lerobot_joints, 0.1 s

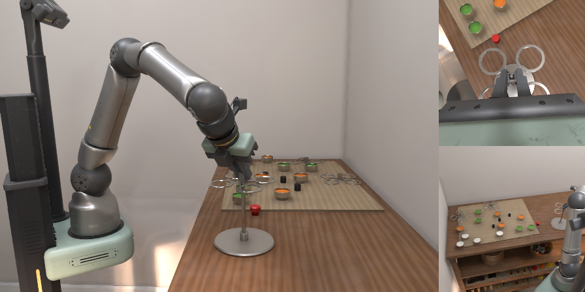R joints 39 21 -38 97 49 84 60, 338 -390 179, 53 31 -79, 51 -86 0, 15. Torso joints 388. Base. Camera -74 -1094 406, 44 88 -19, 89 -45 -3
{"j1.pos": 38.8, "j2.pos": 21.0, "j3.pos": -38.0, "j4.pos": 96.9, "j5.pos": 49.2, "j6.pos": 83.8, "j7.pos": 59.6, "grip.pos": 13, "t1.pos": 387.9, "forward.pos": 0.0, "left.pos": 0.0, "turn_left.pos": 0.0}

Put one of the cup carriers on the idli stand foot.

{"j1.pos": 39.2, "j2.pos": 22.0, "j3.pos": -37.6, "j4.pos": 98.4, "j5.pos": 49.9, "j6.pos": 82.3, "j7.pos": 57.8, "grip.pos": 7, "t1.pos": 388.0, "forward.pos": -0.1, "left.pos": -0.1, "turn_left.pos": 0.0}
